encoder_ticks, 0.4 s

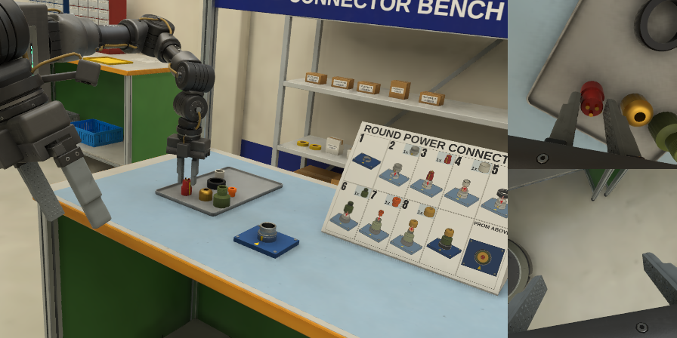R joints 2 117 15 143 -63 7 -73, 385 -426 305, 42 2 -91, 66 -69 30, 110. L joints 95 61 -115 118 -70 -8 39, 411 405 49, 0 0 -100, 96 -27 0, 27. Torso joints 847. Base. Camera 575 -962 551, 1 95 -32, 100 1 8
2066,3380,2217,3670,1333,2127,1213,110,3123,2743,739,3389,1247,1960,2497,27,847,0,0,2048

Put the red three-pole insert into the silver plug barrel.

2066,3380,2217,3671,1333,2127,1213,110,3135,2746,743,3398,1235,1969,2502,14,847,0,0,2048
